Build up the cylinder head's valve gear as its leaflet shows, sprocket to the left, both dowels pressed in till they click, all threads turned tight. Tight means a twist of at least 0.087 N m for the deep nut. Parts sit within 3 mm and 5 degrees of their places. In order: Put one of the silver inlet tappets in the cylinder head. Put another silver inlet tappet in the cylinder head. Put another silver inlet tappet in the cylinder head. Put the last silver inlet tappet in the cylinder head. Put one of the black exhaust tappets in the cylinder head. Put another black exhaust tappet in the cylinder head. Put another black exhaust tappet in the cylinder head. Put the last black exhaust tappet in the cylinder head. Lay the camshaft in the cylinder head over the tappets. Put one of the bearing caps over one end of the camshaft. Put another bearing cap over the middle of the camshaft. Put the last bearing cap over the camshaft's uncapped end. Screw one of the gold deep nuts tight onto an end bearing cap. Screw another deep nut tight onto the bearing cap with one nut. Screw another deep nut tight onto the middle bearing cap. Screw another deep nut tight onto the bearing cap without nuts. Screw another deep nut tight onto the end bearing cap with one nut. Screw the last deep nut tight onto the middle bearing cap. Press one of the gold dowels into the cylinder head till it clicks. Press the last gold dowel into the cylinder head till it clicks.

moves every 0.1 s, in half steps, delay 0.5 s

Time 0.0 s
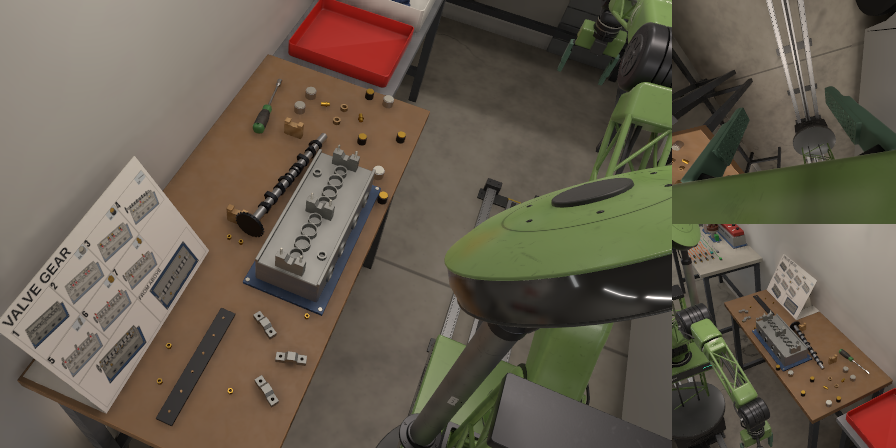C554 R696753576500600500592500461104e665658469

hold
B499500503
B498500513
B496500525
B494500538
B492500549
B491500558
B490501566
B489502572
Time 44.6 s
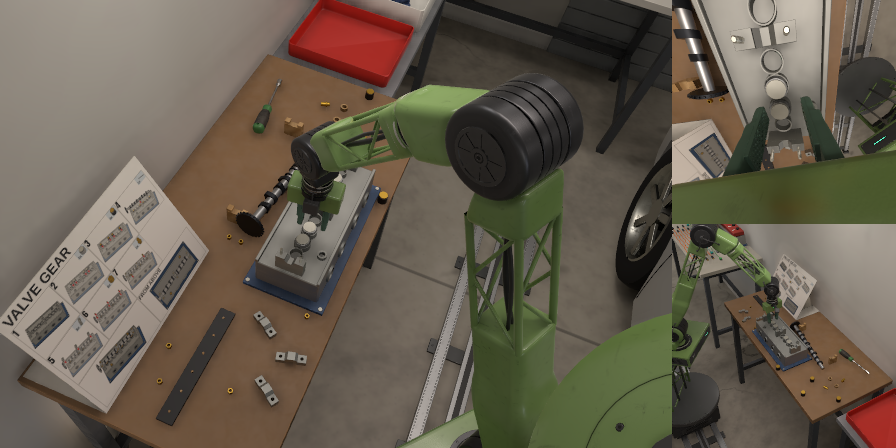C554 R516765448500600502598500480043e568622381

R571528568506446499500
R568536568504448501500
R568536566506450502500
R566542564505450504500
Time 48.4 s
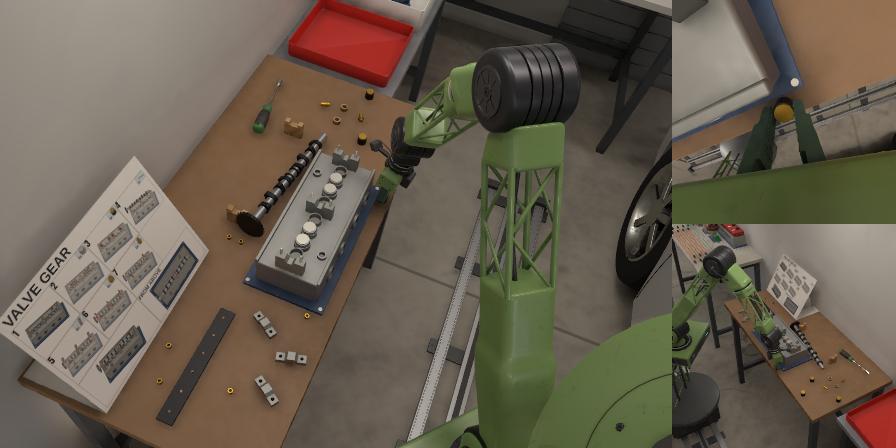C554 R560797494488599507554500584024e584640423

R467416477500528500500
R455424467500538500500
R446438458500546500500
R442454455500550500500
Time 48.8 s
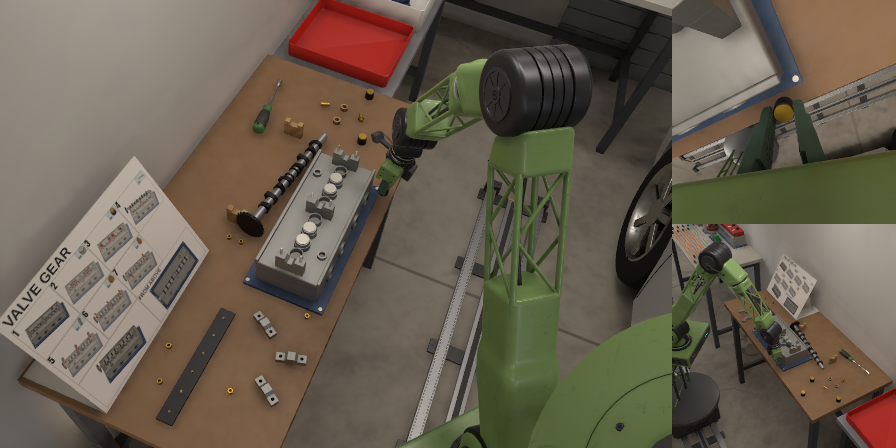C554 R559787492489599508557500582024e585634415

R442462455499552502500
R442468457499552502500
R443468456500552500500
R442470455500552500500
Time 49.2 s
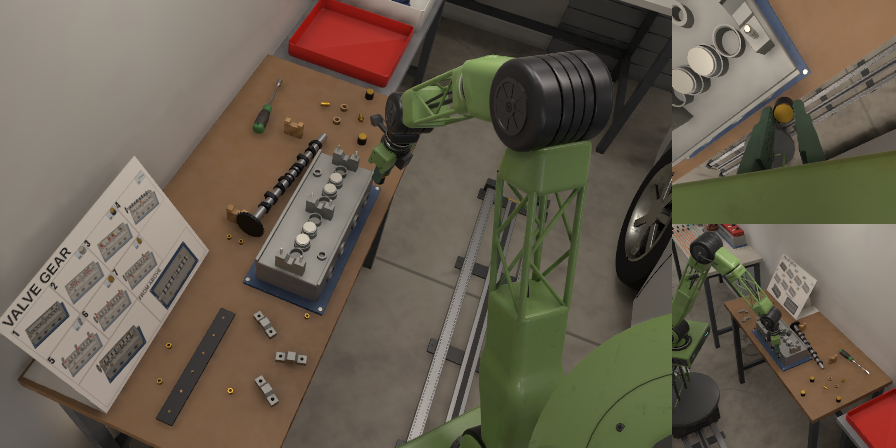C554 R551771487491599511576500566024e582627400

R442478455499552502500
R442486455499552502500
R440494453500554500500
R440502451500554500500
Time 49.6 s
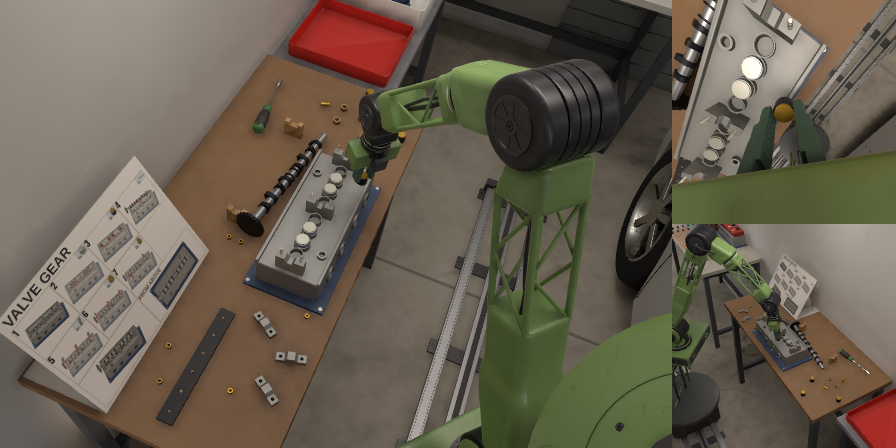C554 R538763477496599514595500532024e577623389

R448520459499546502500
R464544472499532502500
R481554485498518499500
R492546494500508500500
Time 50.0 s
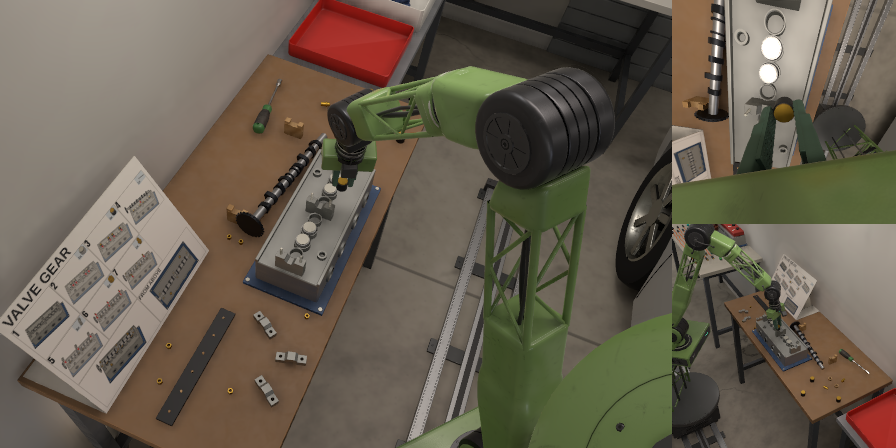C554 R526758467501599514600500493024e571622382

R498530499
R500518500
hold
hold
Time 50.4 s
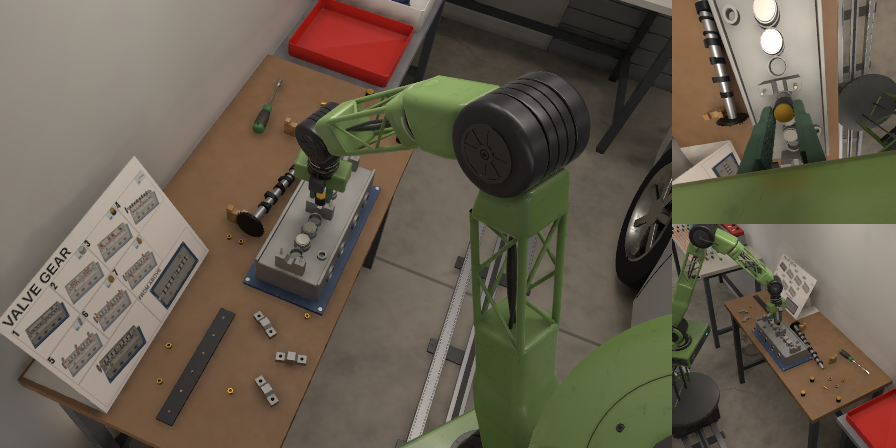C554 R516765459505599513593500464024e564624384

hold
R500500500
hold
hold
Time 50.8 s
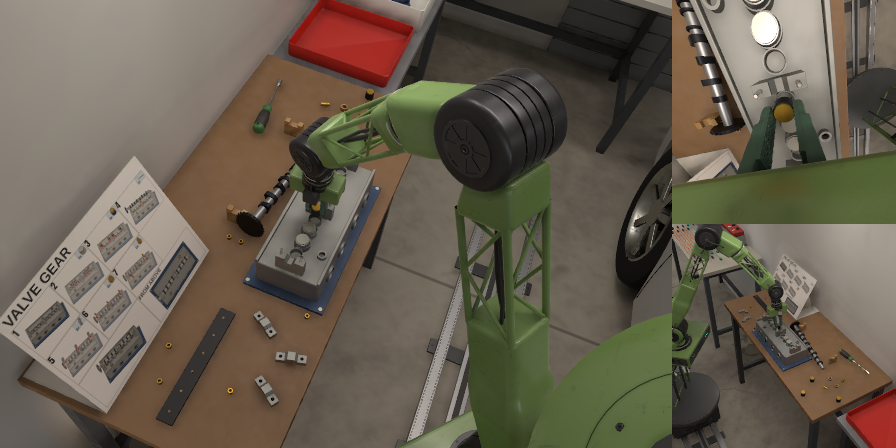C554 R516771459505599513592500462024e562626386

R500510500
R500518500
R498522499
R500520497
R500520500
R500518500
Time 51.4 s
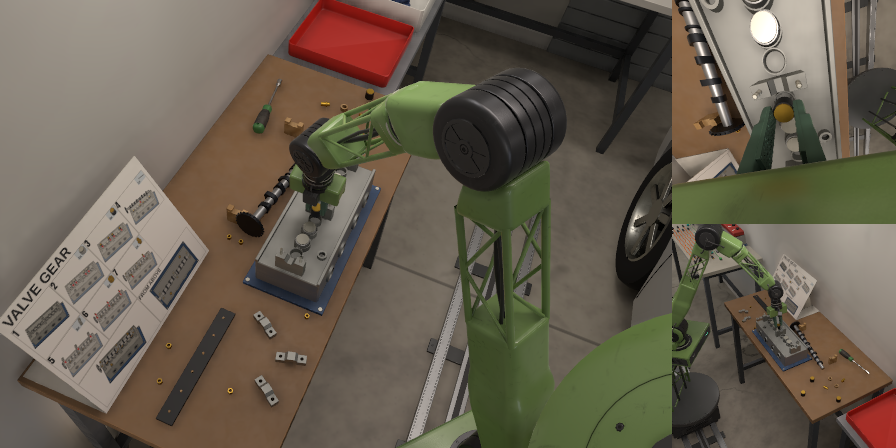C554 R516771459505599513592500462024e561626387

R500516500
R500514500
hold
hold
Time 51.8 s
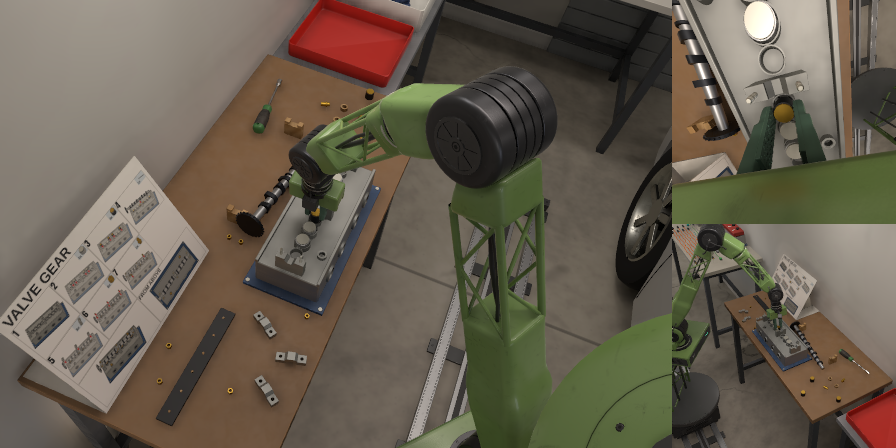C554 R516776458505599513592500462024e559627389

hold
R500500500500500500510
R500498500500500500509
hold
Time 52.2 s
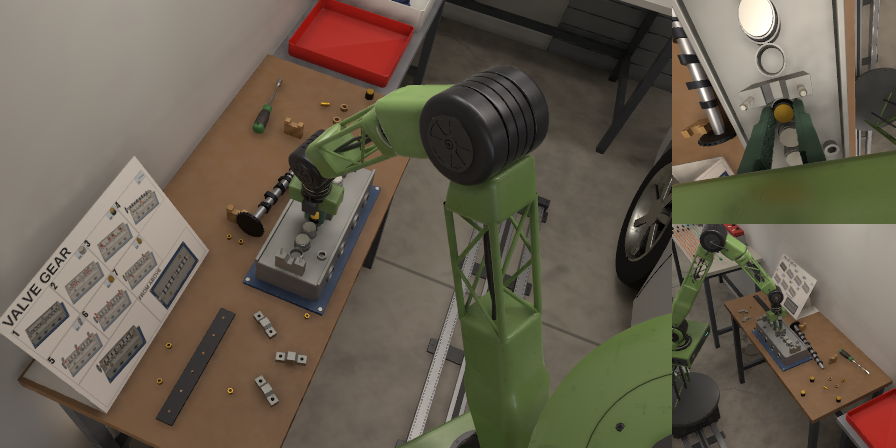C554 R516779458505599513592500462024e558628391

hold
hold
hold
hold
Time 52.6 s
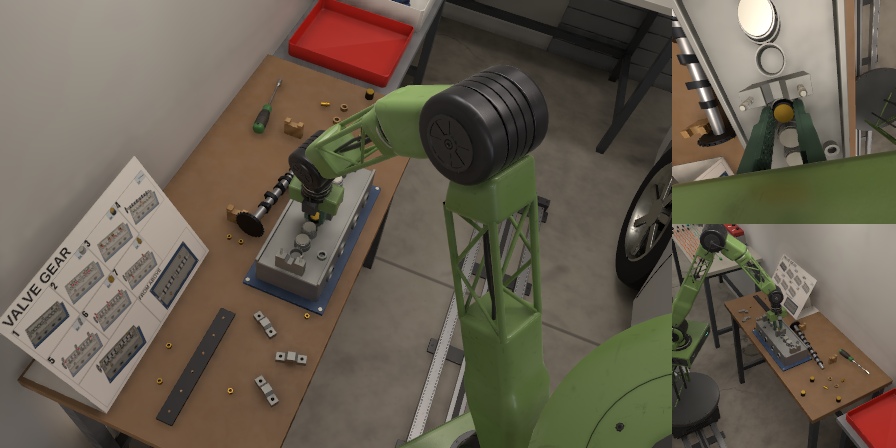C554 R516779458505599513592500462034e558628390

R500496500
R500492500
R500480500
R500466500500500500509
R501448498
R502440504
R518446526
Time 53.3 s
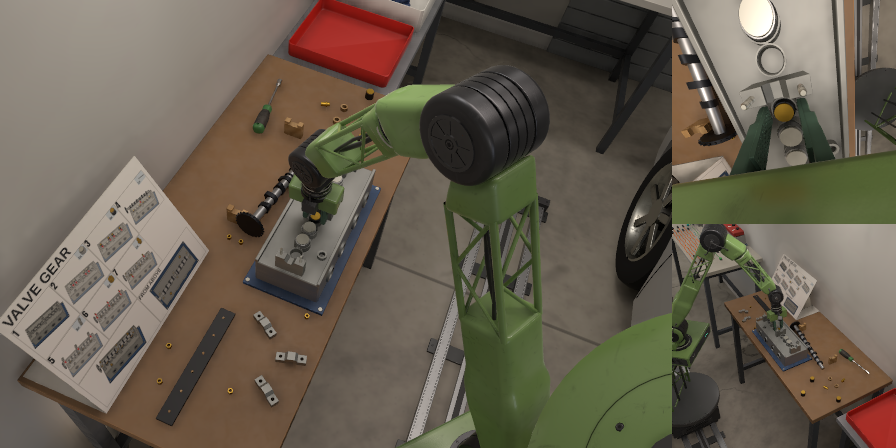C554 R516778458505599513592500462034e559628390

R535458550497500500500
R547478570496500502500
R554494580496500502500
R559500587497500500500
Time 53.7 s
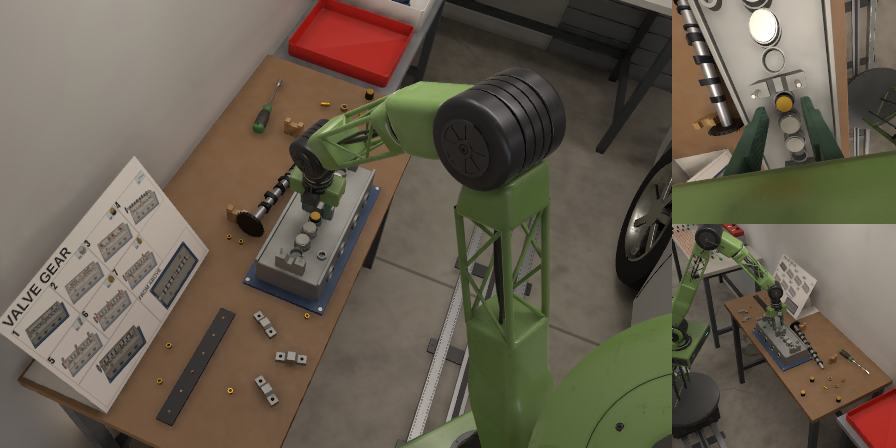C554 R516768459505599513592500462043e563625385

R561500591497500500500
R562500589497500500500
R561502591497500500500
R561500588497500500500
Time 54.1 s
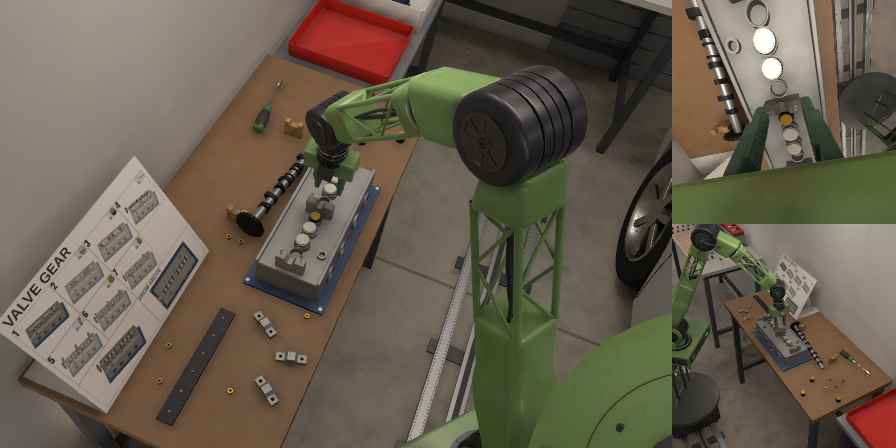C554 R525762472504599511593500462043e569625390

R562504589496500502500
R562512589
R559522587499500502500
R556534584497500500500
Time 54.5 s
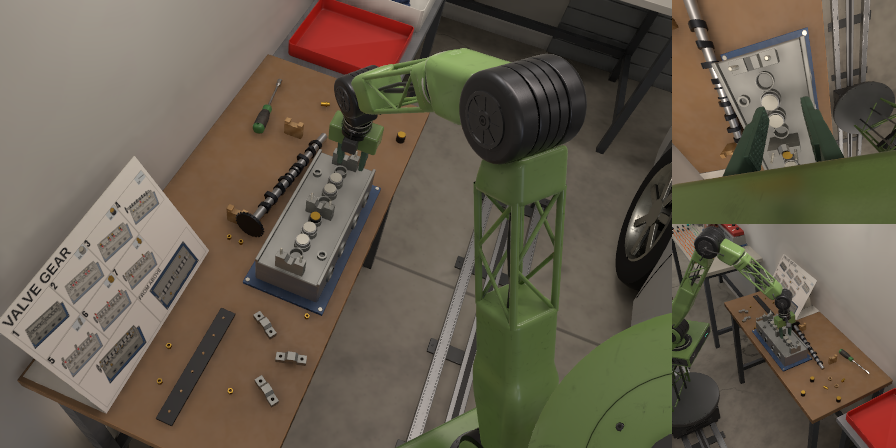C554 R538762492503600508593500462043e574630402

R556546581497500500500
R553552579497500500500
R554552577499500502500
R554554577499500502500
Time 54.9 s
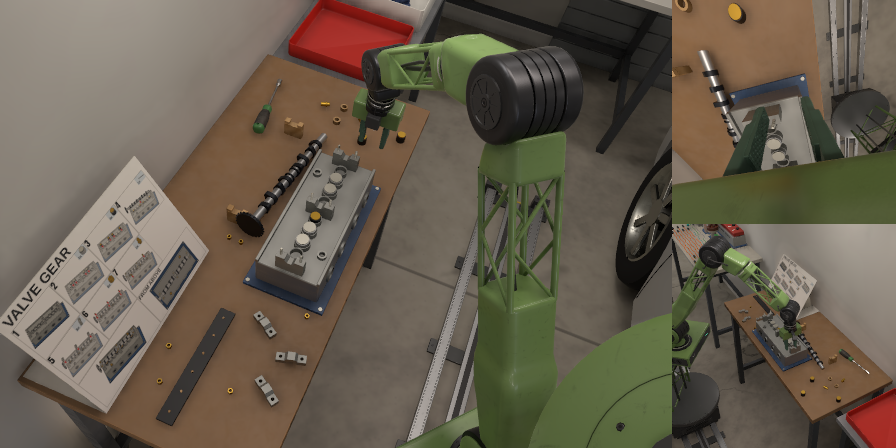C554 R553765513502600505593500462043e579636417

R552552576499500502500
R549548571499500502500
R543542562
R533532549500502500500
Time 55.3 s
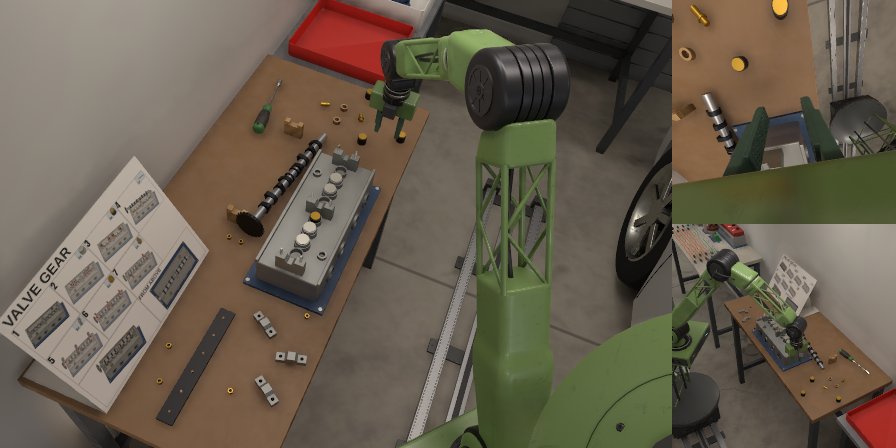C554 R565776531501600502593500462043e584647433

R523524536498500499500
R514514521
R507506511500500500500
hold
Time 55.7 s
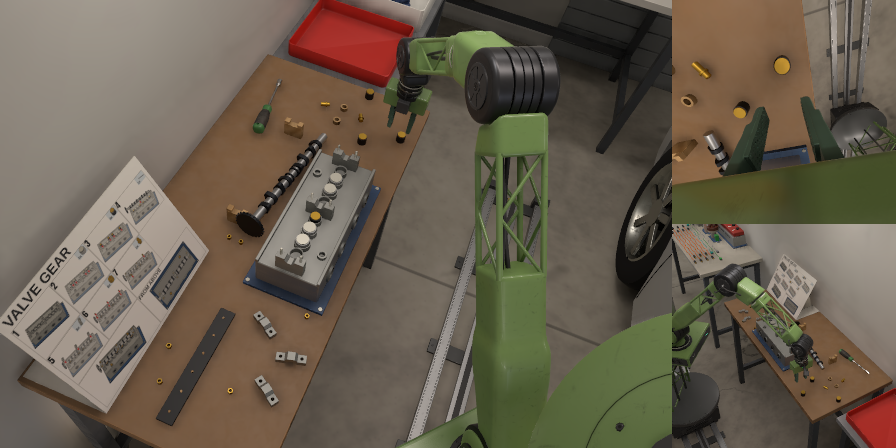C554 R574785544500600501593500462043e589659447

R500500500
hold
hold
hold
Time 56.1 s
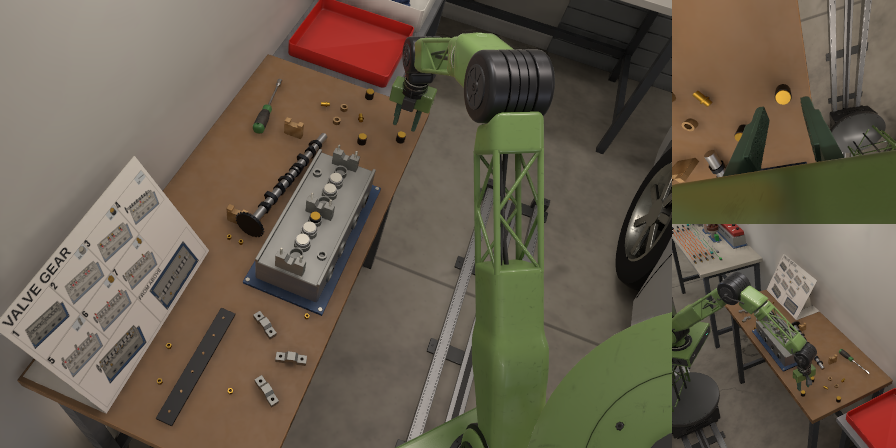C554 R578789549500600500593500462043e590664452

R500512500
R498526499
R497538500
R497542500
R498540499
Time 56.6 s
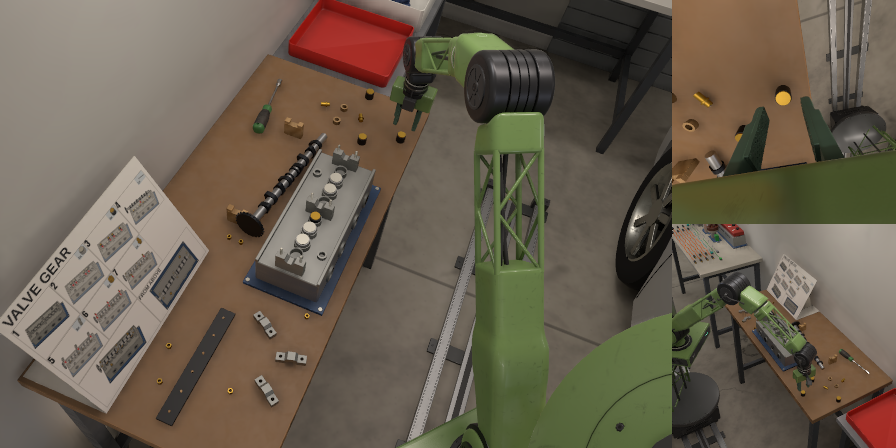C554 R578789549500600500593500462043e590664452

R498532499500500500471
hold
hold
hold
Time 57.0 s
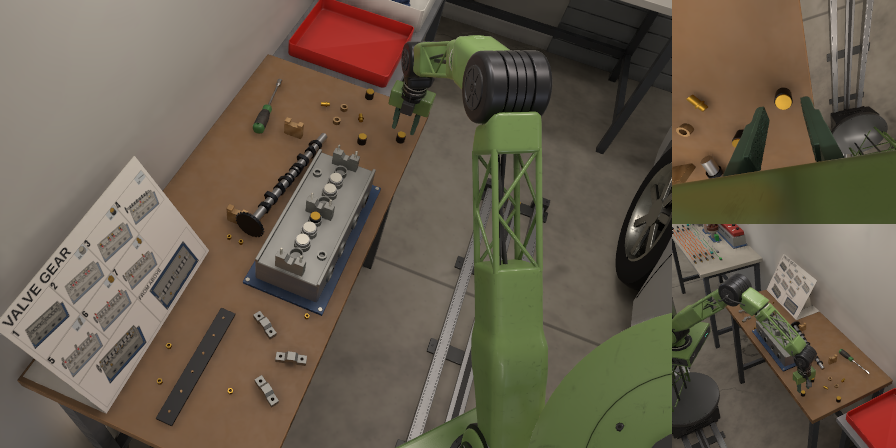C554 R577794549500600500593500462043e590667455

hold
hold
hold
hold
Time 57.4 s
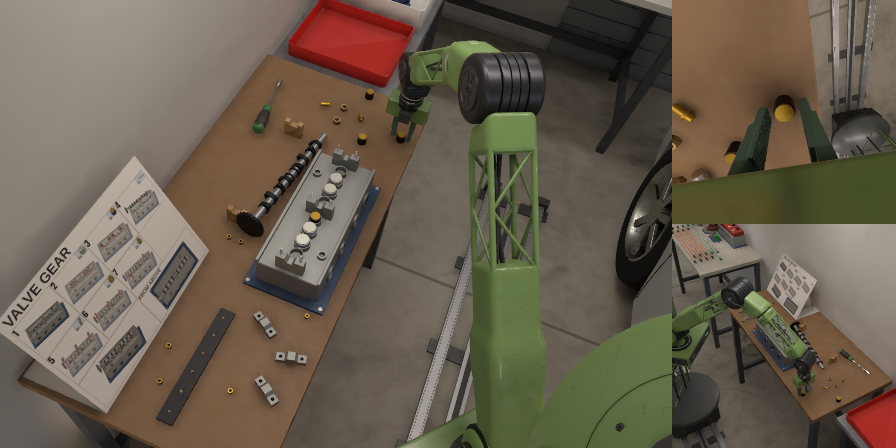C554 R577800549500600500593500462026e590669457

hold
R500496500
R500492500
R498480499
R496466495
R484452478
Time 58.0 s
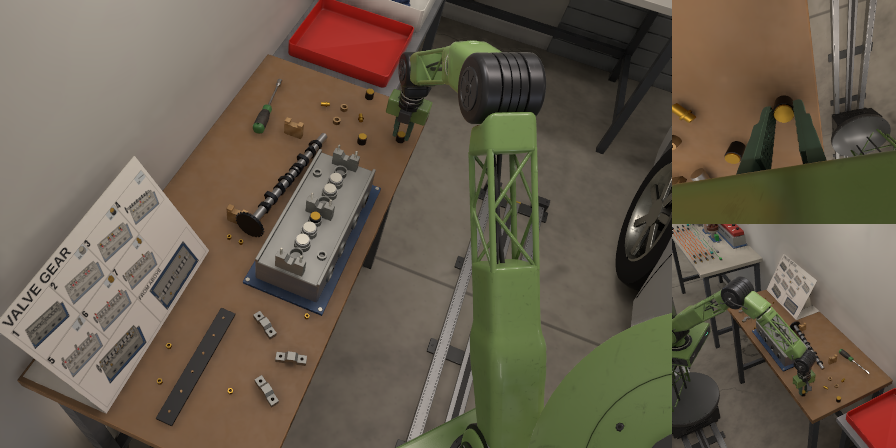C554 R577800549500600500593500462025e590669457

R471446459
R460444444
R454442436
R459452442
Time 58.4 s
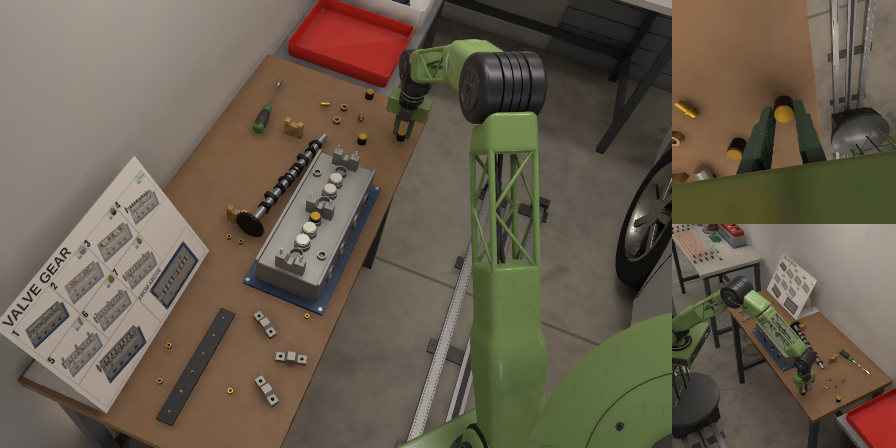C554 R577796549500600500593500462026e590666455

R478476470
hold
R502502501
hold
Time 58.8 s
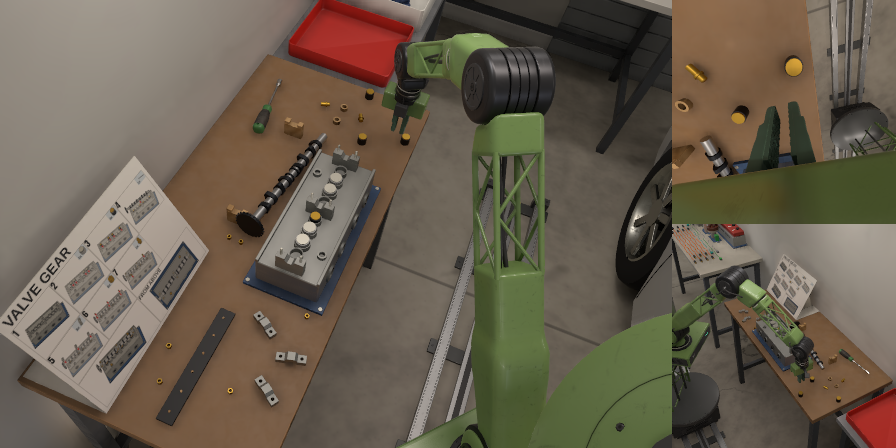C554 R567782536500600500593500462014e586655443

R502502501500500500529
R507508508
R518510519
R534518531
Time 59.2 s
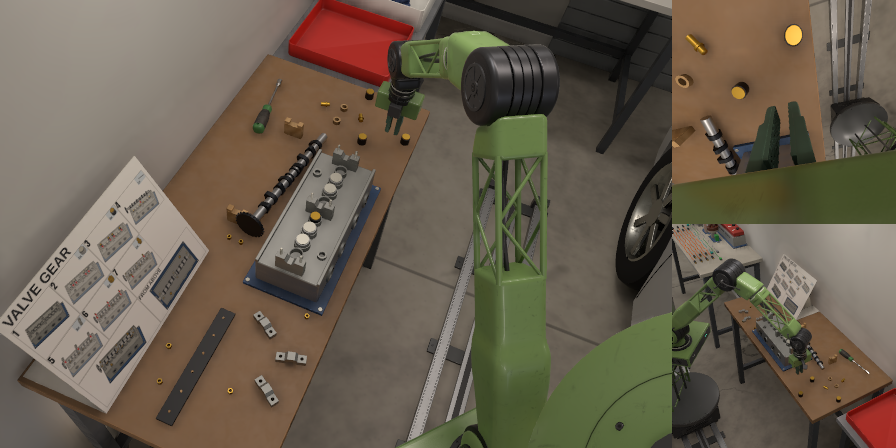C554 R566781534500600500593500462014e585653440

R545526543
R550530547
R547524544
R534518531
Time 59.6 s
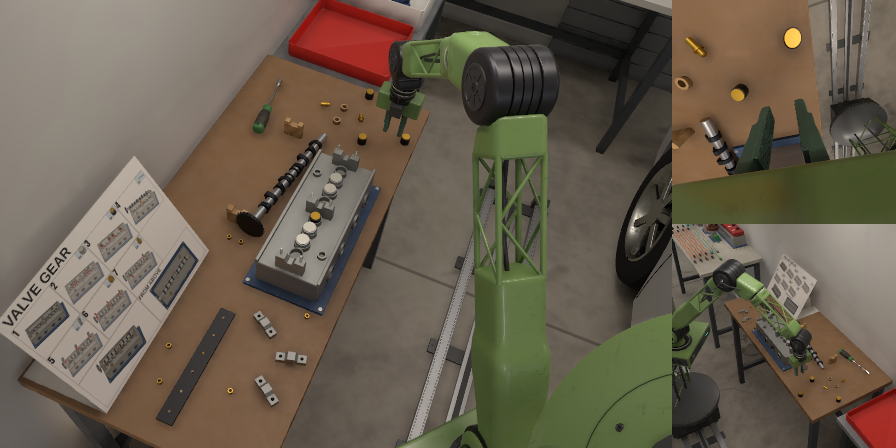C554 R568782536500600500593500462042e586654442

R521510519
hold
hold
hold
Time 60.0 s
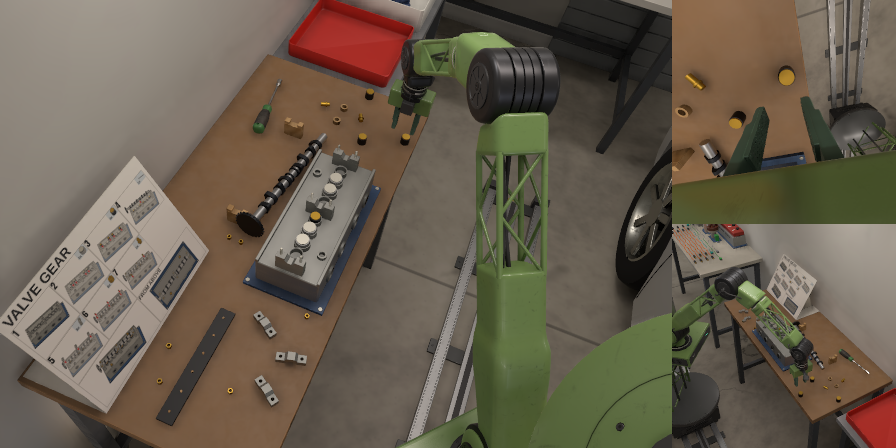C554 R578787545500600500593500462043e591661449

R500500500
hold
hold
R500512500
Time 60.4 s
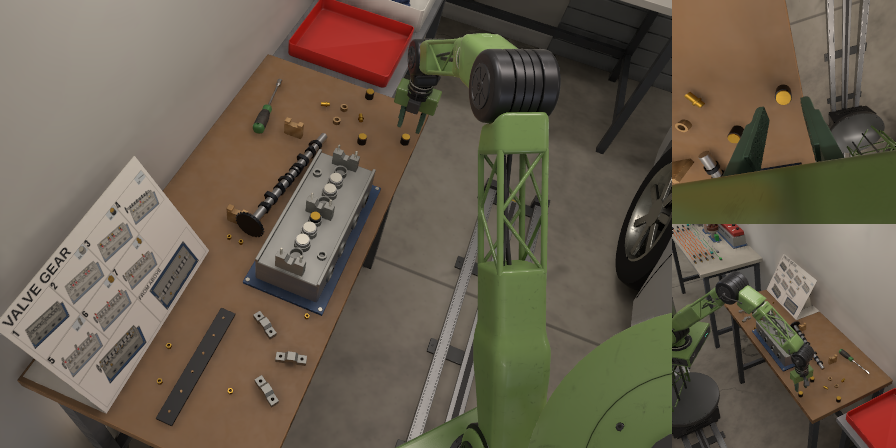C554 R580789547500600500593500462043e592662451

R500526500
R499538502
R500542500
R500540500
R500532500500500500471
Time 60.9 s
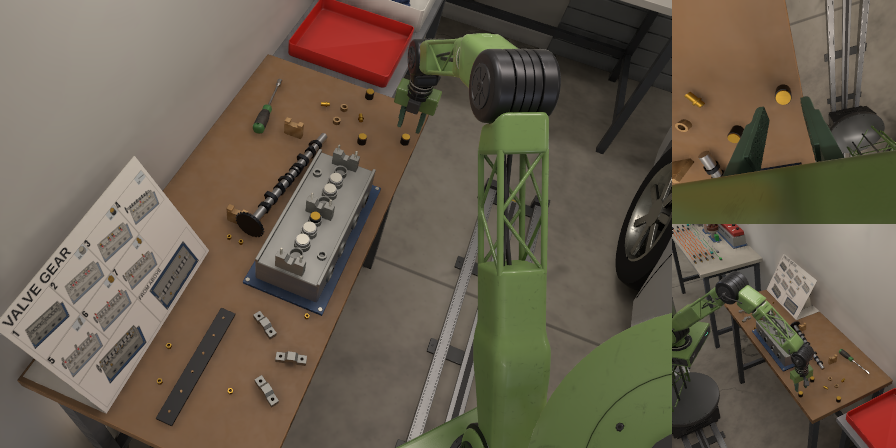C554 R580789547500600500593500462043e592663452

R500516500
hold
hold
hold
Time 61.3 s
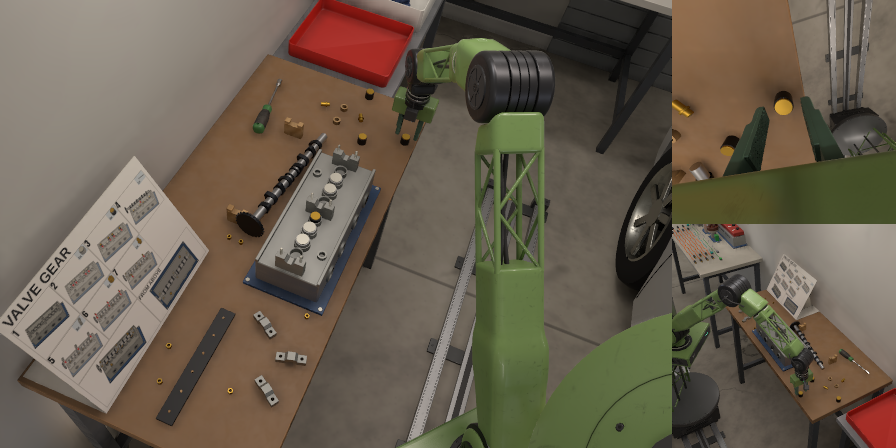C554 R580799548500600500593500462043e592666455

hold
R500498500
hold
hold
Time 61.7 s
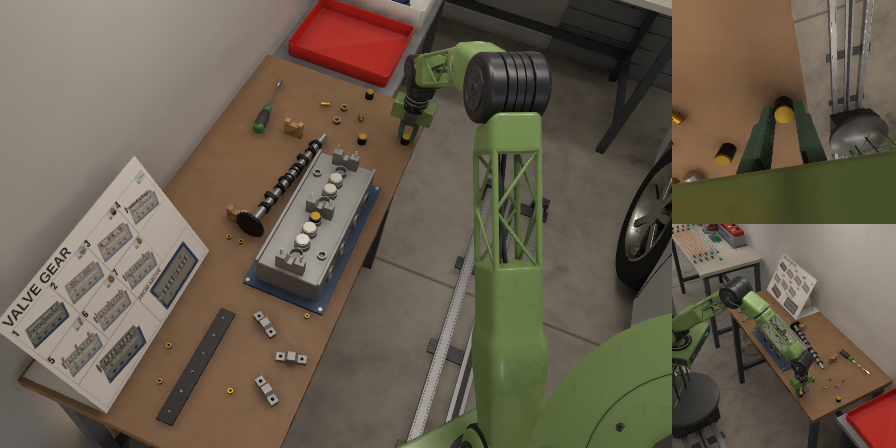C554 R580800547500600500593500462025e591667456

hold
R500496500
R500492500
R498478499
R495466494
R482454478
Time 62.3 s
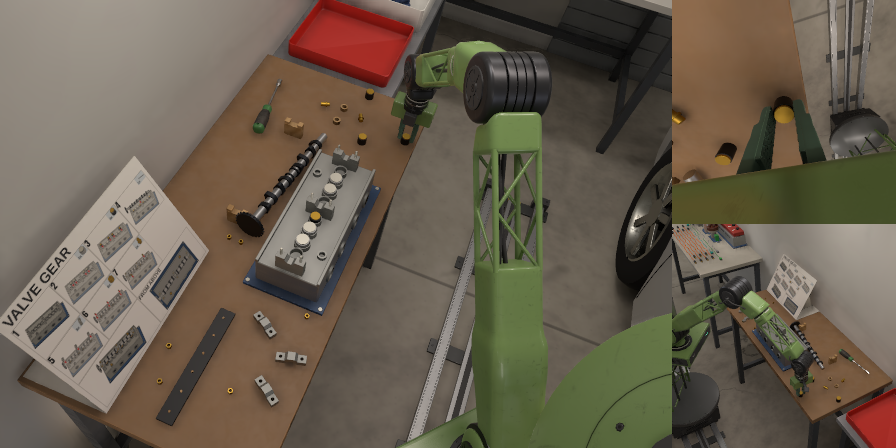C554 R580800547500600500593500462025e592667456

R468450460
R456444446
R450442433
R446440430
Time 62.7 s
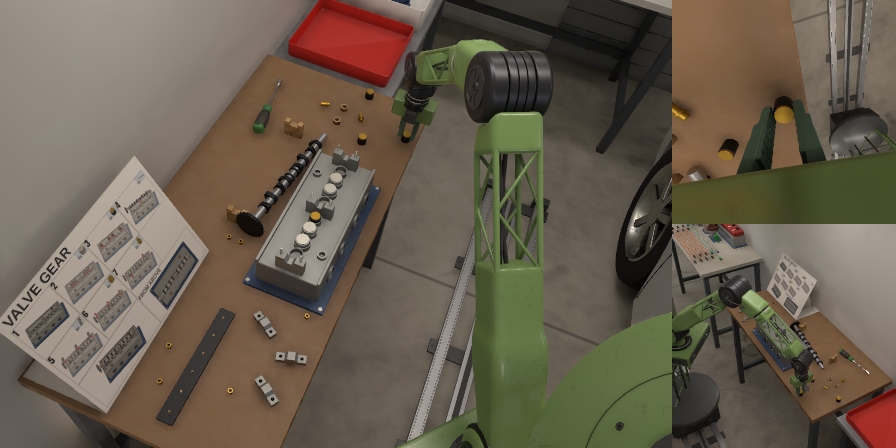C554 R580795547500600500593500462025e591665454

R444438429
R444440429
R444440429
R444438429
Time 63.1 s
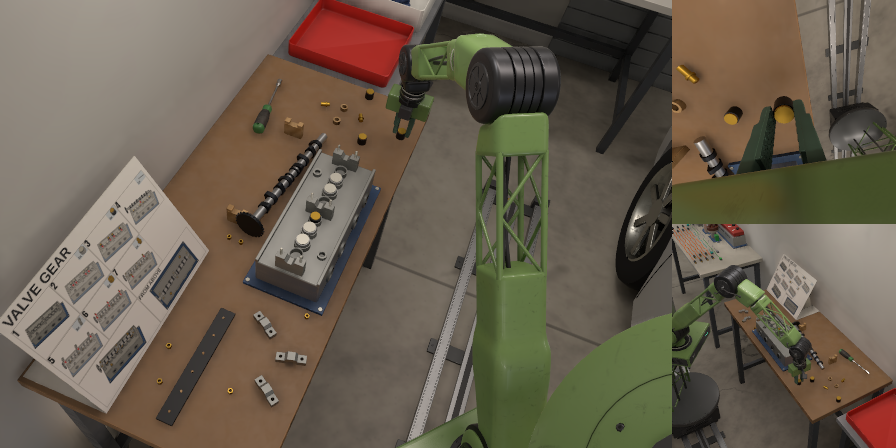C554 R571784536500600500593500462025e587654442

R444440429
R442448425
R439460422
R435476417
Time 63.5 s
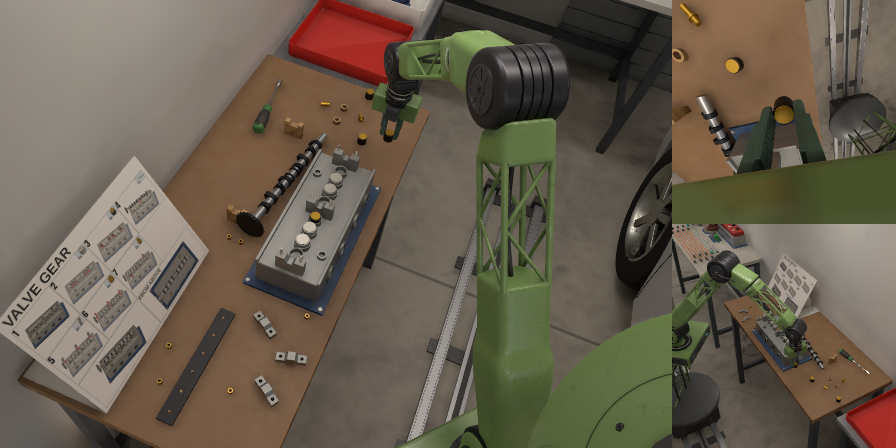C554 R558769518501600501593500462025e582643427

R434488416
R432496414
R432500414499500502500
R435502417
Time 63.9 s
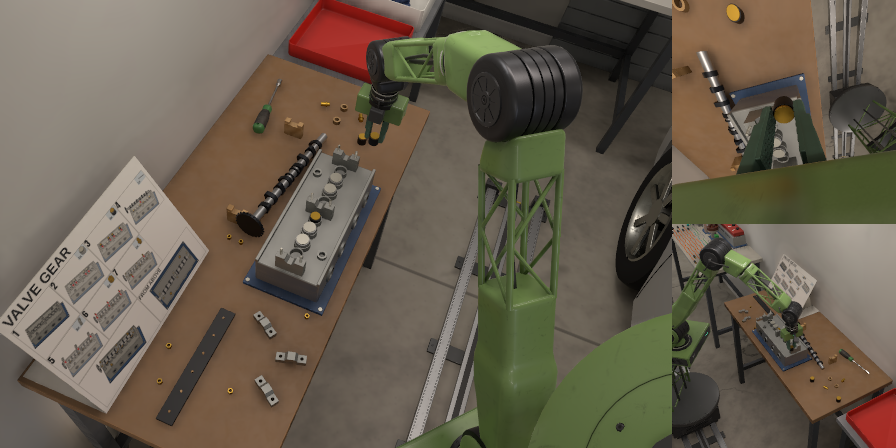C554 R546760504501600500592500462025e578634412

R441510423
R453530440
R466548459
R483552479
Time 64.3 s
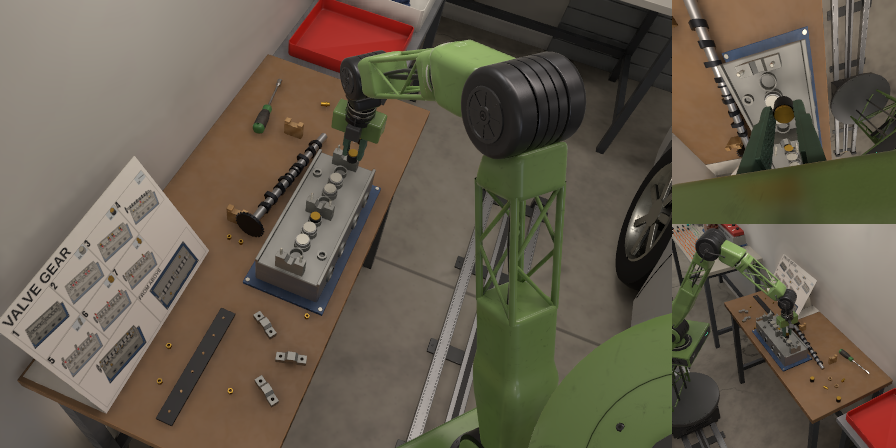C554 R532758485500600500593500462025e573629400

R493540492
R500526500
R500514500
hold
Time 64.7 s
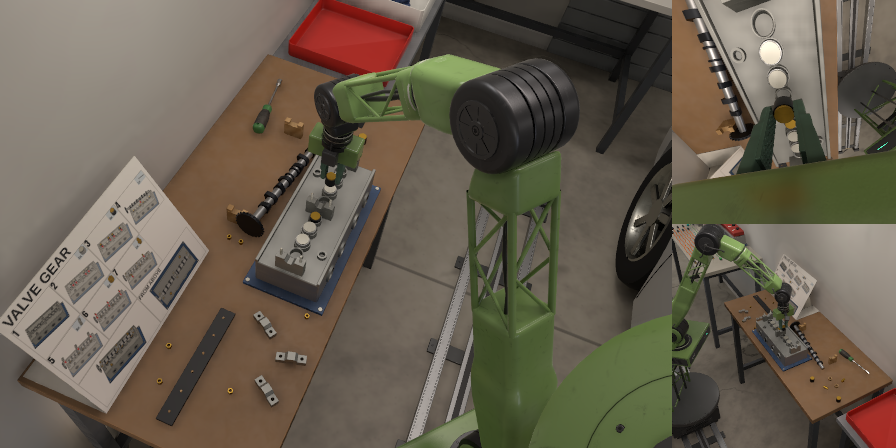C554 R521766471500600500593500462025e567628395

hold
hold
hold
hold
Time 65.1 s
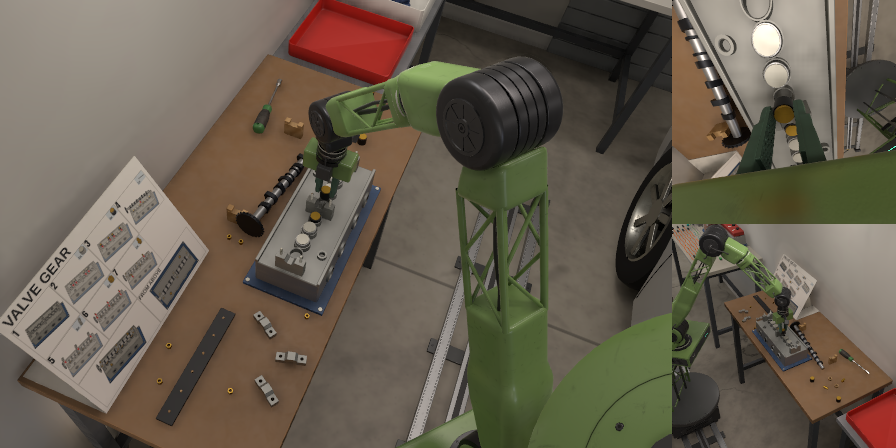C554 R521771471500600500593500462025e565630398

R500510500
R500518500
R499522502
R500520500
R500518500
R500518500
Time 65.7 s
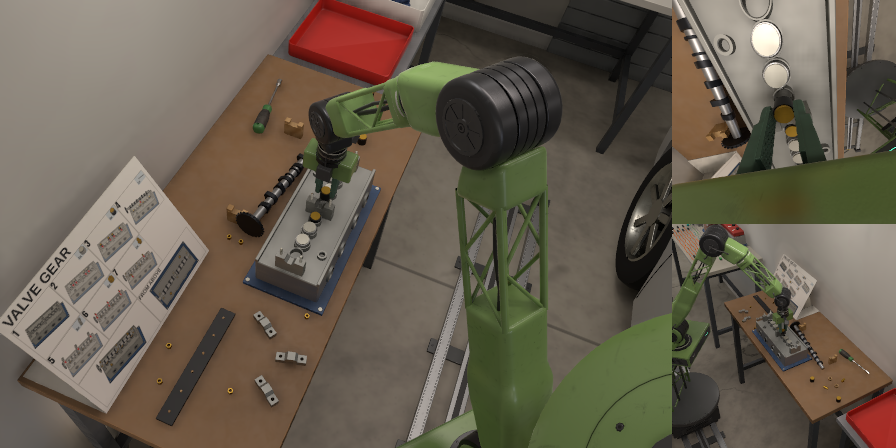C554 R521772471500600500593500462025e565630398

R500516500
R500514500
R500506500
hold
